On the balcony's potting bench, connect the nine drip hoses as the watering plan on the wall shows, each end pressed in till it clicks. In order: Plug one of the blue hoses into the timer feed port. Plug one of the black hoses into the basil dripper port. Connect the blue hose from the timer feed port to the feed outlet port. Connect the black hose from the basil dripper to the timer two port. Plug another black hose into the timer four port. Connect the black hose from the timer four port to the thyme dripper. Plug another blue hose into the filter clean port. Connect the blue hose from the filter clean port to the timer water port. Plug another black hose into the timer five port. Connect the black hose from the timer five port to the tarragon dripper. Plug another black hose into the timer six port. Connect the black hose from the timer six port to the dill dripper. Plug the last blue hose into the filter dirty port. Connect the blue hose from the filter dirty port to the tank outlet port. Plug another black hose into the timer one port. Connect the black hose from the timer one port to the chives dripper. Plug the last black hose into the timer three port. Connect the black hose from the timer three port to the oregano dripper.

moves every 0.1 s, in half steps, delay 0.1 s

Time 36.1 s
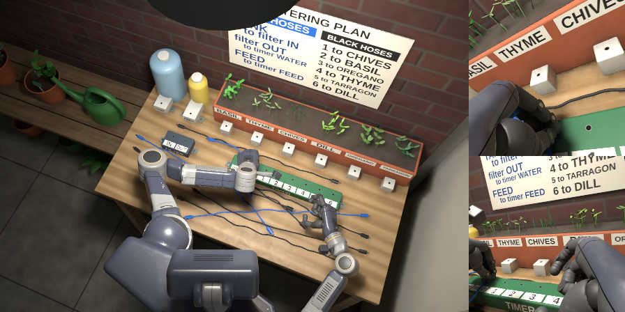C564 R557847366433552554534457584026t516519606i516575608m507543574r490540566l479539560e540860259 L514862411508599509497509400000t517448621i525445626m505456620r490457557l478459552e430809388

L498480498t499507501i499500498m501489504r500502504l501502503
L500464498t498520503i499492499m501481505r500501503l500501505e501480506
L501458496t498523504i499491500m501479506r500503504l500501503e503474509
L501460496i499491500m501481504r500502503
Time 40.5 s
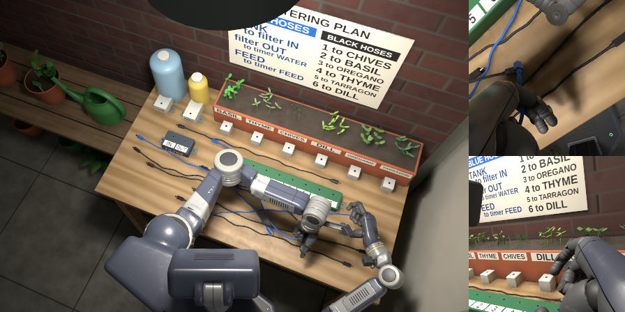C564 R585834354433552554534457584026t516519606i516575608m507544574r490540566l479539560e555856267 L553849329472570435474429435021t515471624i524435626m507436625r490460566l479461559e491801383

hold
Lm500499500
R496498499 L496498501
hold
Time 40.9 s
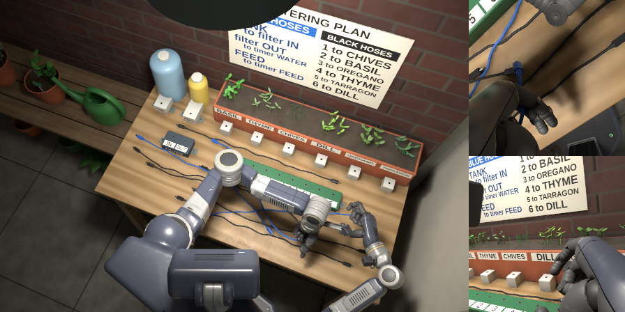C564 R585834354433552554534457584026t516519606i516575608m507543574r490540566l479539560e555856267 L553849329472570435474429435021t515471624i524435626m507436625r490460566l479461559e491801383

R496500501 Li500501499m500499500
hold
hold
R498498498
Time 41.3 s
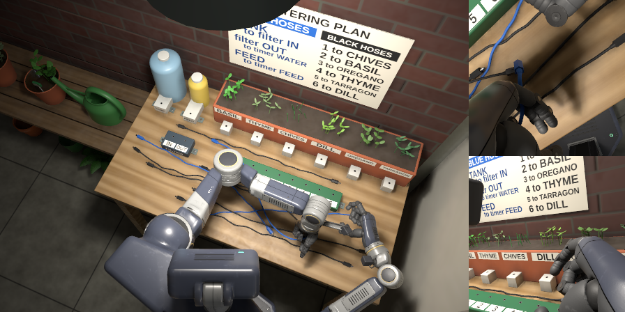C564 R584834355433552554534457584026t516519606i516575608m507543574r490540566l479539560e555856267 L553849329472570435474429435021t515471624i524436625m506435625r490460566l479461559e491801383

Li500499501
Lt508497500i501489502m500497501
Lt528485497i505463499m501478505r500502511l500501503
Lt546468485i508440486m501443499r497482544l498496526
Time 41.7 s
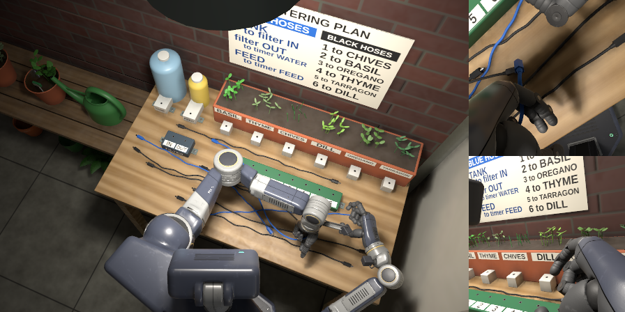C564 R584834354433552554534457584026t516519606i516575608m507543574r490540566l479539560e555856267 L553849329472570435474429435027t525467624i525423627m507427628r490461568l479461560e491801383

Lt544453469i508437473m499423478r491433552l486464545
Lt526457467i506454470m498441473r487394514l477426528
Lt507470476m499470479r490412483l476423498
Lt502489490i501489486m500484483l481455482
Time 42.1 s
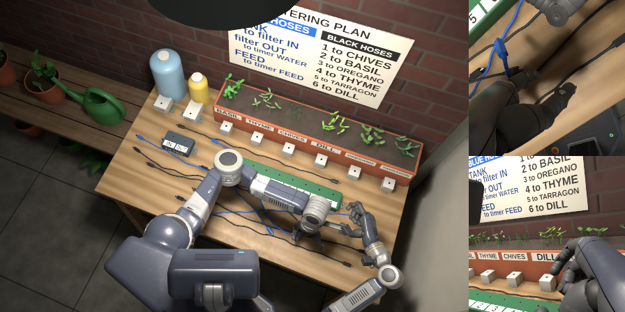C564 R584834354433552554534457584026t516519606i516575608m507544574r490540566l479539560e555856267 L553849329472570435474429435051t571422594i534359599m505352608r479376614l463408605e491801383

Lt498495497i500494492m500489486r499486484l494485487
Lt498498498i500495493m500492489r499492490l497494492
Lr499494492
Li500500499m501499498
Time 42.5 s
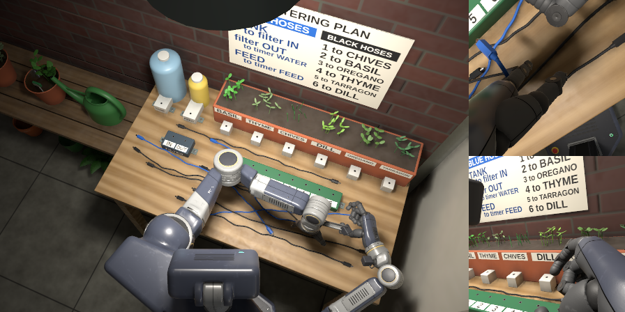C564 R584834354433552554534457584026t516519606i516575608m507543574r490540566l479539560e555856267 L553849329472570435474429435053t569413587i535351588m505339592r477350591l452379586e491801383

L498484500i500501502m501500500r499499499
L498454500500500498500i500501502m501501502r500500501
L498428502i500501502m501502502r500501501
L498412502502500498500i499502503m501502503r500501502
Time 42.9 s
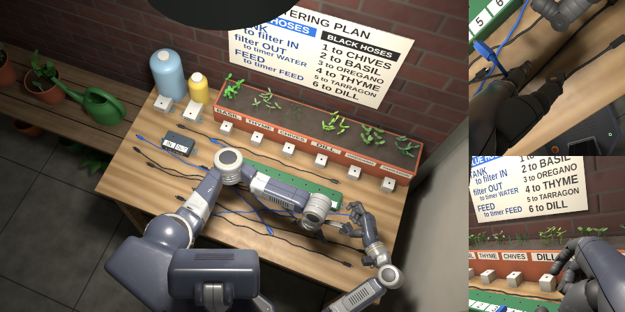C564 R584834355433552554534457584026t516519606i516575608m507544574r490540566l479539560e555856267 L553840329473571435473429434052t568413586i535352590m506340594r477350590l451378584e492797384

L505416507507500493500i499502503m500502503r500501501e508448503
L515438519513498484500i499502502
L522460528519496479500m500502503
L523480532522494477500m500502503r500499500
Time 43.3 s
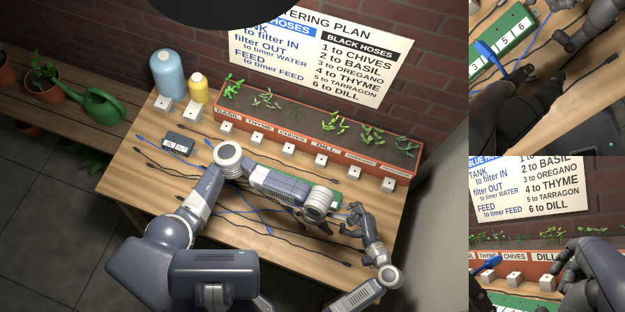C564 R584834354433552554534457584026t516519606i516575608m507543574r490540566l479539560e555857267 L556827333480578440469437429050t568413586i534355594m506342596r477352592l451378584e492789384

L526492530522494475500
L526494530524494475500r500500501
L526494530524494475500i500499499
L525494532524494475500m500501501e491480505
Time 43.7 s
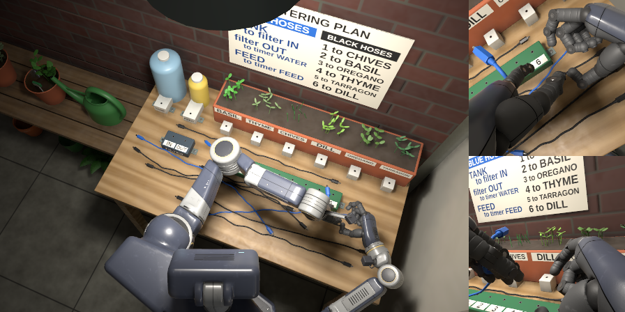C564 R584834355433552554534457584026t516519606i516575608m507544574r490540566l479539560e555857267 L562826340498589455462457418049t568413586i534355594m506343598r477352594l451378584e491785385

L525496532524494475500
L526496530524494475500
L526496530522494475500
L526494530522494475500m500499499
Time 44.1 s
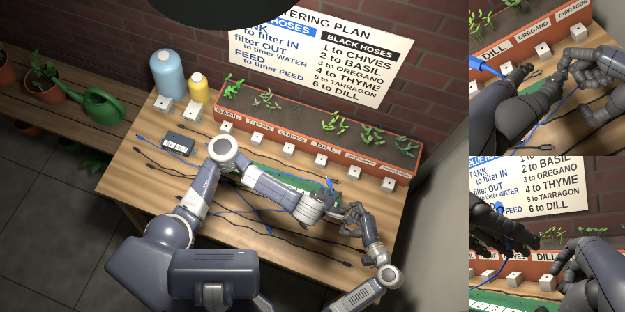C564 R584834354433552554534457584026t516519606i516575608m507544574r490540566l479539560e555857267 L570825349519595474460483410049t568413586i534354593m506344599r476352593l451377584e489781386

L522496526521496479500r501500500
L517496521517496482500
L510496512510498487500i501500500e498496502
Le498490500
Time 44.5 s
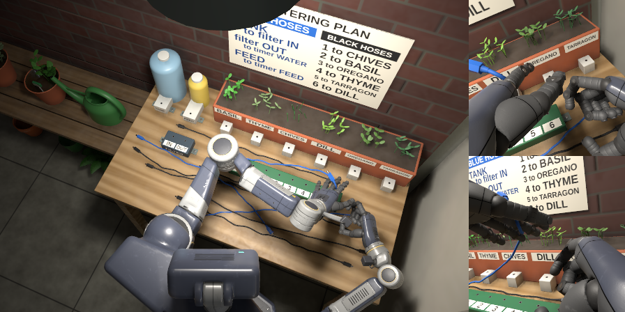C564 R584834354433552554534457584026t516519606i516575608m507543574r490540566l479539560e555857267 L575824354531594486462499408050t568413586i534354593m506342597r477353594l451377583e489781386

hold
Lr500499499
Li499500501m500501501
Li499501501r500499499
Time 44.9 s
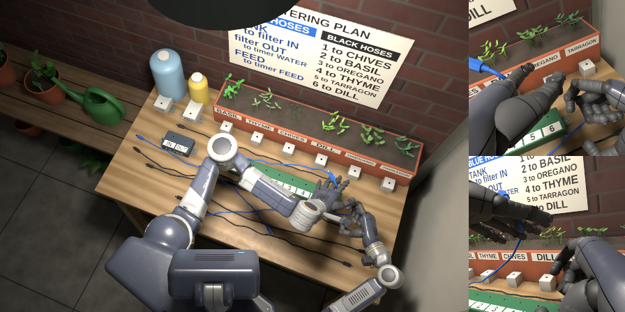C564 R584834355433552554534457584026t516519606i516575608m507544574r490540566l479539560e555857267 L575824355532594487462500408050t568413586i535354593m506343597r477352593l451377583e488780387

hold
hold
Li500499499
hold
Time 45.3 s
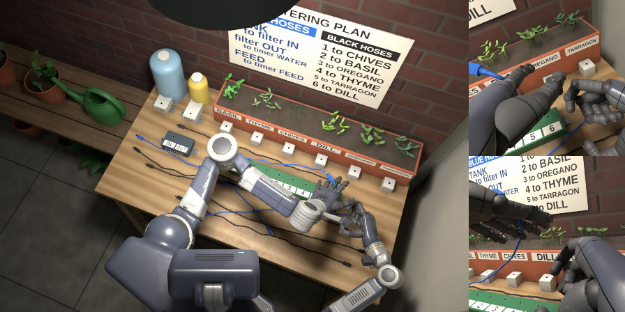C564 R584834354433552554534457584026t516519606i516575608m507543574r490540566l479539560e555857267 L575824355532594487462500408049t568413586i534355594m506343598r477352593l451377583e488780387

Lm499500500
hold
Lm499500499
Lr501500500
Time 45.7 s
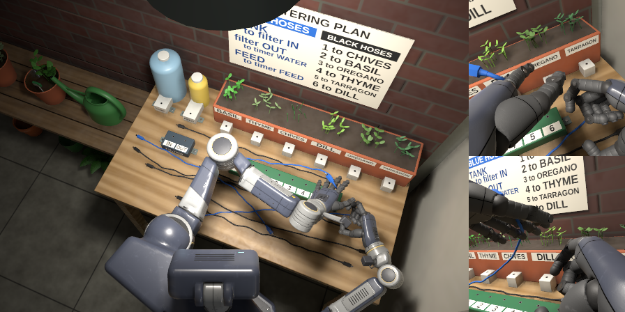C564 R584834354433552554534457584026t516519606i516575608m507543574r490540566l479539560e555857267 L575824355532594487462500408049t568413586i534354593m505343598r477352593l451377583e488780387

Lm500499499
hold
Lr501500499
Lm501501501
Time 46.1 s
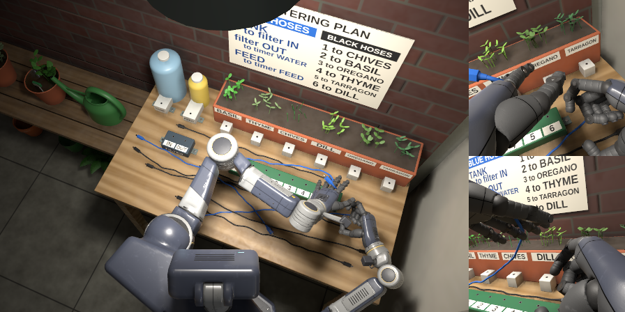C564 R584834354433552554534457584026t516519606i516575608m507543574r490540566l479539560e555857267 L575824355532594487462500408050t568413586i534354593m505342596r478352594l451377583e488780387

Lm501501502
Lr499499498
hold
Lr499498498
